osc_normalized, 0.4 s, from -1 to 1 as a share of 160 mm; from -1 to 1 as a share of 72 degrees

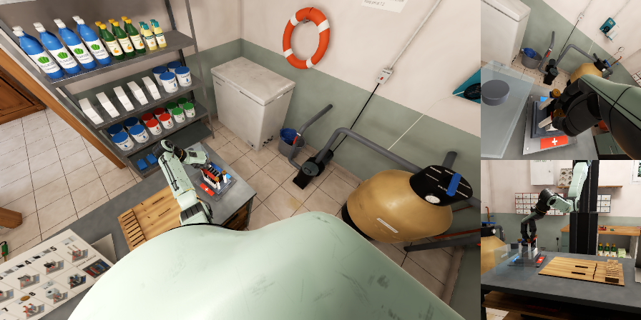R 615 -218 161, 1 0 -100, -38 -93 0, 14, tips 20 40 148, 30 73 149, 8 72 148, -13 52 67. Base. Camera 84 -48 940, 43 -39 -82, -67 -74 0

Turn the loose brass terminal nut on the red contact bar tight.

[0.000, 0.000, 0.004, 0.000, -0.002, -0.069, 1.00, -0.004, 0.006, -0.006, 0.000, 0.000, 0.000, 0.000, 0.000, 0.000, 0.000, 0.000, 0.000, 0.000, 0.000, 0.000]
